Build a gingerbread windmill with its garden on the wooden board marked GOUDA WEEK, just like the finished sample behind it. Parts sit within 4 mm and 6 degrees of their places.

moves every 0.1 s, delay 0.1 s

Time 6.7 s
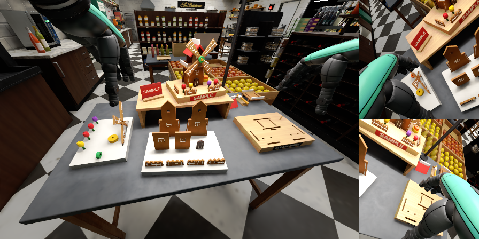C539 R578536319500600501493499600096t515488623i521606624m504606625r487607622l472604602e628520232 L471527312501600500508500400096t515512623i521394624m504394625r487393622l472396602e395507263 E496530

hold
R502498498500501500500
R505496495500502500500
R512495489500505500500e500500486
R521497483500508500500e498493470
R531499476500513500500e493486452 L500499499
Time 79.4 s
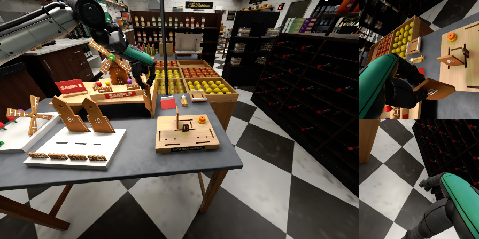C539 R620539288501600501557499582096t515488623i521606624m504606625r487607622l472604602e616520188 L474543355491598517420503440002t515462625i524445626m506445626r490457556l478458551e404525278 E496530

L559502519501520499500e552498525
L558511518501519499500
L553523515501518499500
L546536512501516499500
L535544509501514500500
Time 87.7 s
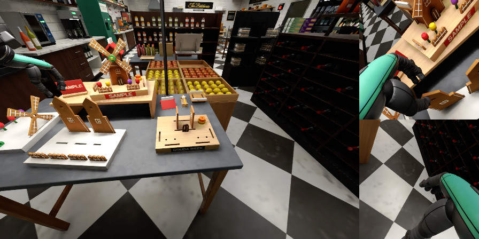C539 R620539288500600501557499582096t515488623i521606624m504606625r487607622l472604602e616520188 L382551357502600501493501400034t515477625i524429626m506429626r490460566l479461560e382532254 E496530

L497501500500499500500
hold
hold
L501508499t500494500i500505500m500504500
L500516499t500492500i500507500m500506500
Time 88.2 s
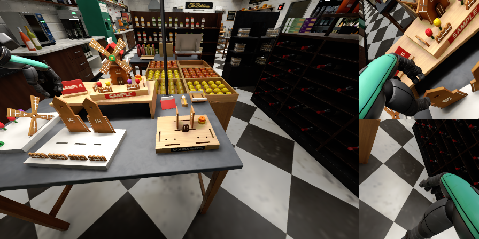C539 R620539288500600501557499582096t515488623i521606624m504606625r487607622l472604602e616520188 L380552357502600501495501400033t515477625i524429626m506429626r490460566l479461560e382532254 E496530

L500522499499500499500i500507500m500506500
L500522500t500494499i500507499m500506499
L500520500500500500500t500494499i500507499m500506499
L500516500i500506500m500505500
L500509499t500497500i500504500m500504500
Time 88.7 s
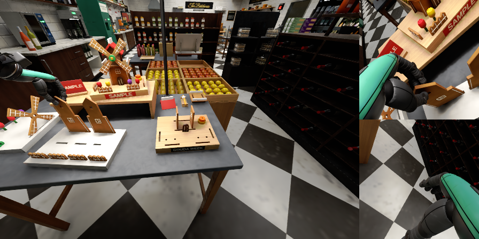C539 R620539288501600501557499582096t515488623i521606624m504606625r487607622l472604602e616520188 L380562357502600500495500400013t515467624i524440625m506438625r490460566l479461560e381535252 E496530

Lt500497500i500505500m500505500
Lt500497500i500505500m500505500
Lt500498500m500505500
L500500500t500501500i500500499m500505500
Lt500496499i499503499m500501499
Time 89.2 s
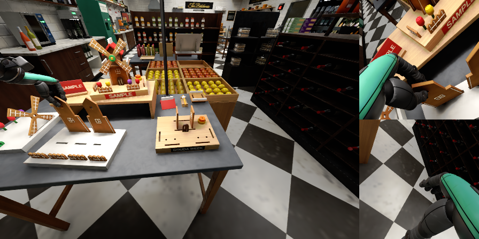C539 R620539288500600501557499582096t515488623i521606624m504606625r487607622l472604602e616520188 L380564357502600500496500400005t515465625i524445626m506445626r490460566l479461560e380536251 E496530

Lt501489497i499505498m500502498r500499498l500500498
Lt501484495i498508498m500504497r500500497l501500497
Lt501484495i498508497m499506497r500500497
Li498509497r500500497l501499497
Lr500500497
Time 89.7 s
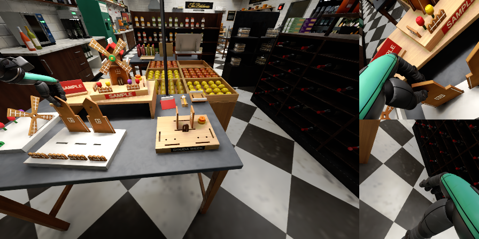C539 R620539288500600501557499582096t515488623i521606624m504606625r487607622l472604602e616520188 L380564357502600500496500400002t515463624i524446626m506446625r490460563l479461557e380536251 E496530

Lm500506497r500500497l500500498
L500498500r500500497l500500498
L500490500
L500480501r500499498l500499498e502491504
L499474503
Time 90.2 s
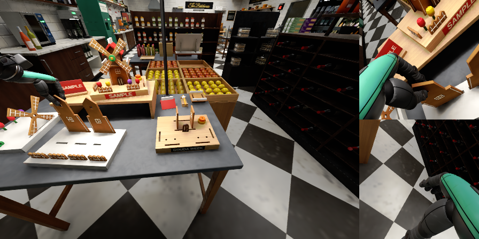C539 R620539288501600501557499582096t515488623i521606624m504606625r487607622l472604602e616520188 L380563356502600500496500400002t515463625i524446626m506446625r490460559l479460554e381536251 E496530

L500474508
L506476518t502485495r499499499l500499499
L513478526500499500500
L526482525
L539486519500498501500r500499499l500500499
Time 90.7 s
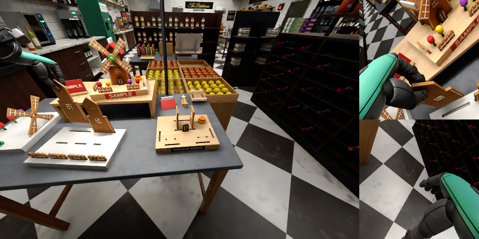C539 R620539288501600501557499582096t515488623i521606624m504606625r487607622l472604602e616520188 L384550365503600500496500400002t515463625i524447626m506446625r490458557l478458552e386530260 E496530

L552488511501498501500e509494511
L561490506501498501500e507493507
L565492503501498500500e508493508
L566495504500498500500
L566496507500498500500
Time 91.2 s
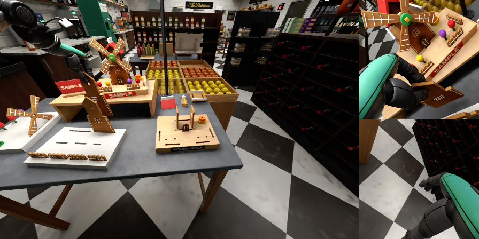C539 R620539288501600501557499582096t515488623i521606624m504606625r487607622l472604602e616520188 L413545369502600501500501400002t515463625i524447626m506446625r490458556l478458551e392527267 E496530

L566499509500498500500
L565499512501497500500e528492523
L564500514e533490524
L564501516501498500500
L564503517501498500500
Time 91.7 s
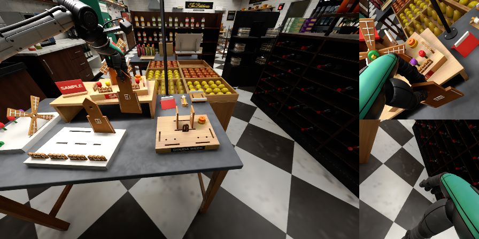C539 R620539288501600501557499582096t515488623i521606624m504606625r487607622l472604602e616520188 L447545375502600501504501400002t515463625i524447626m506446625r490458556l478458551e405523278 E496530

L564504516501497500500
L564506513
L565508508501498500500e549498515
L564509504e548496510
L560510499501499500500
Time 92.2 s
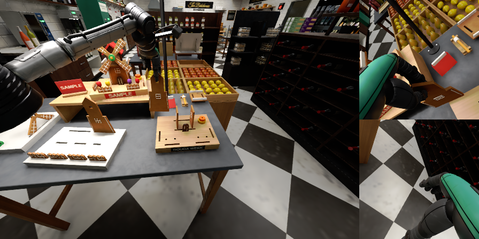C539 R620539288501600501557499582096t515488623i521606624m504606625r487607622l472604602e616520188 L477548382502600501508501400002t515463625i524447626m506446625r490458556l478458551e430522289 E496530

L554510495501499500500
L545511492501499500500
L536509492
L524508494
L515507496t503485495i498509496m500505498r500499500
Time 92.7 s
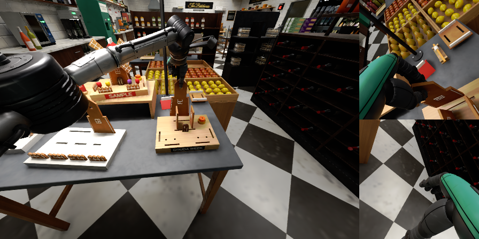C539 R620539288501600501557499582096t515488623i521606624m504606625r487607622l472604602e616520188 L505554379502600502509502400002t515463625i524447626m506446625r490458556l478458551e449523292 E496530

L506504498
L502501499
hold
hold
hold
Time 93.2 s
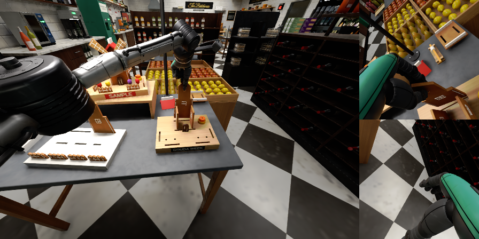C539 R620539288501600501557499582096t515488623i521606624m504606625r487607622l472604602e616520188 L508556379502600502509502400002t515463625i524447625m507445626r490457556l478458551e451524292 E496530

L500501497500497500500
L500503494500494500500
L500503493500493500500
L500502494500494501500
L500501496500496501500
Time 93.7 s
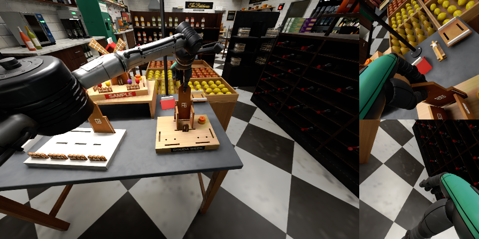C539 R620539288500600501557499582096t515488623i521606624m504606625r487607622l472604602e616520188 L508557377502600502517502401002t515463625i524447625m507445626r490457556l478458551e451524292 E496530

hold
hold
hold
hold
hold
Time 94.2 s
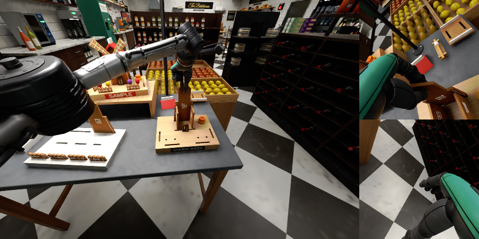C539 R620539288500600501557499582096t515488623i521606624m504606625r487607622l472604602e616520188 L508557376501600502519502402002t515463625i524447625m507445626r490457556l478458551e451524292 E496530

L500500499
L500502499
L500503500t504485495m499506497
L500504500
L500504500
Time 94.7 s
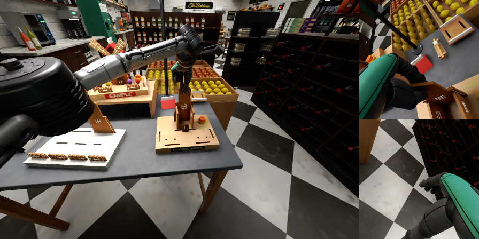C539 R620539288500600501557499582096t515488623i521606624m504606625r487607622l472604602e616520188 L508558376501600502519502402002t515463625i524447625m507445626r490457556l478458551e451524292 E496530

L500504500
L500504500
L500505499
L500505499
L500504500e500498500
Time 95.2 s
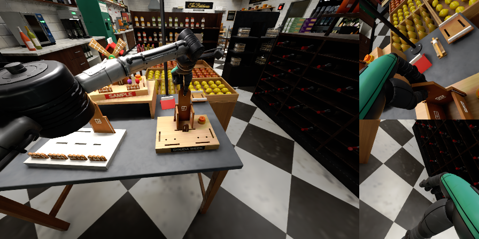C539 R620539288500600501557499582096t515488623i521606624m504606625r487607622l472604602e616520188 L508561376501600502519502402002t515463625i524447625m507445625r490457556l478458551e450525292 E496530

L500504500
L500504500
L500503500
hold
L500499500
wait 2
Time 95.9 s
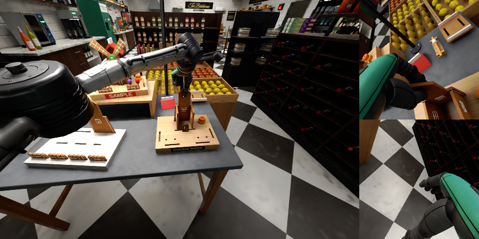C539 R620539288501600501557499582096t515488623i521606624m504606625r487607622l472604602e616520188 L508562376501600502519502402002t515463625i524447625m506445625r490457556l478458551e450525292 E496530

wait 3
L500500499t502492497i498505498m500503498
Lt500499500i500501500m500501500
Lt500501500i500499500m500499500
Lt500501500i500498500m500498500
Lt500501500i500498500m500498500
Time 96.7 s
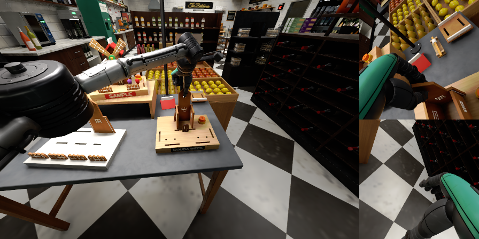C539 R620539288500600501557499582096t515488623i521606624m504606625r487607622l472604602e616520188 L508562376501600502519502402005t515465625i524446626m507445626r490457556l478458551e450525292 E496530

Lt500502500i500497500m500497500
Lt500504500i500494500m500495500r500501502l500501501
Lt500502500r500500504l501502505
Lr500501504l500501504
Lr500503504l500501503
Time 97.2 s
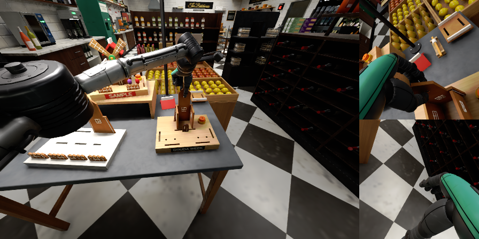C539 R620539288500600501557499582096t515488623i521606624m504606625r487607622l472604602e616520188 L508563376501600502519502402014t515468625i524440626m507439625r490458558l478460553e450525292 E496530

Lr500503504l500500502
Li499500500r500501505
Ll501500502
hold
Ll500500502
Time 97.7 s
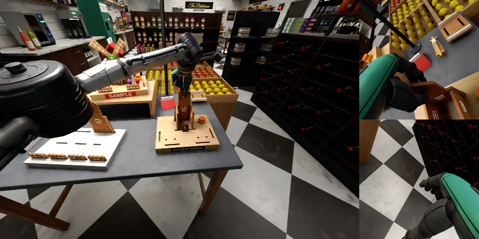C539 R620539288500600501557499582096t515488623i521606624m504606625r487607622l472604602e616520188 L508563376501600502519502402015t515468625i524439626m507438626r490460565l478460557e450525292 E496530

Ll500500502
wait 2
L500489500t500504500i500496500m500496500
L499479500t500509500i500490500m500491500
L499472500
L496473499
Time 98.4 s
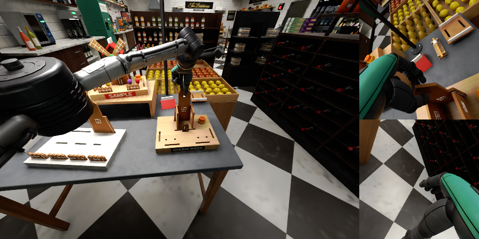C539 R620539288500600501557499582096t515488623i521606624m504606625r487607622l472604602e616520188 L508558376501600502519502402023t515472625i523434626m507434626r490460566l478460559e451524292 E496530

L485477498
L471482498
L455487496500501500500e456494497
L443490494499503500500e446497494
L436493492499505500500e441501490
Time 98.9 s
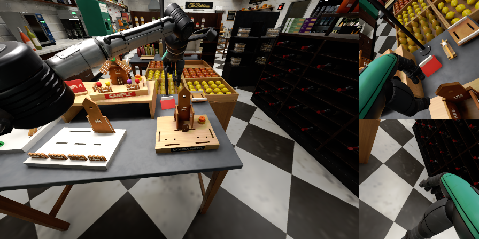C539 R620539288500600501557499582096t515488623i521606624m504606625r487607622l472604602e616520188 L497548375501600503519503402033t515477625i523429626m507429626r490460566l478460559e441519291 E496530

L435496490499505500500e442503485
L435500487499506500500
L435501485499506499500
L435505484498506499500
L435505484498506500500
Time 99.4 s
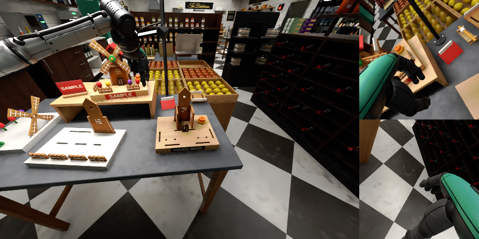C538 R620540288500600501557499582096t515488623i521606624m504606625r487607622l472604602e616520188 L463546369501600503509503400033t515477625i523429626m507429626r490460566l478460559e410522282 E496530

L436506483499506500500e459510468
L437505483499505500500e463506465
L440506484499505500500
L445505485499504499500
L453506487499503499500
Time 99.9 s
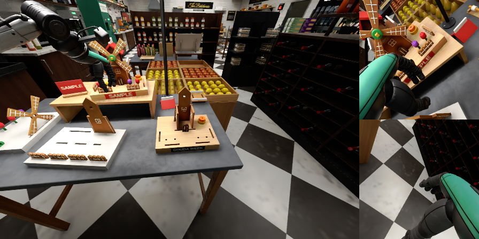C539 R620539288500600501557499582096t515488623i521606624m504606625r487607622l472604602e616520188 L430549361501600502499502400033t515477625i523429626m507429626r490460566l478460559e390527265 E496530

L462505489499502500500
L473505492
L482505495
L491503497
L497501499
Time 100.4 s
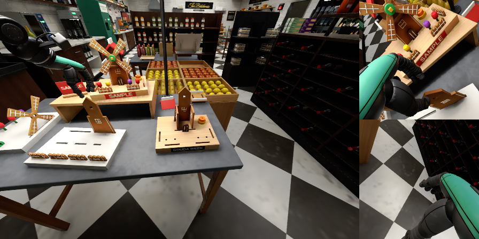C539 R620539288500600501557499582096t515488623i521606624m504606625r487607622l472604602e616520188 L412552355502600501496501400033t515477625i523429626m507429626r490460566l478460559e383531255 E496530

hold
hold
L500508500500501500500t500494500i500504500m500504500
L500516500t500492500i500506500m500506500
L500522500i500506500m500506500
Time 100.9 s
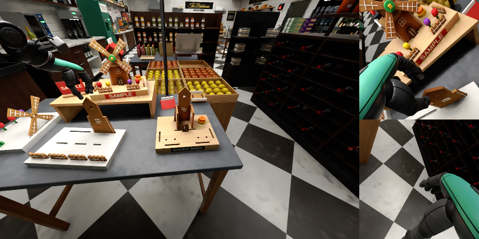C539 R620539288500600501557499582096t515488623i521606624m504606625r487607622l472604602e616520188 L411553355502600501495501400031t515476625i523430626m507430626r490460566l478460559e382531255 E496530

L500522500t500494500i500506500m500506500
L500520500t500495500i500506500m500506500
L500516500t500494500i500506500m500506500
L500510499t500494500i500506500m500506500
Lt500494500i500506500m500506500
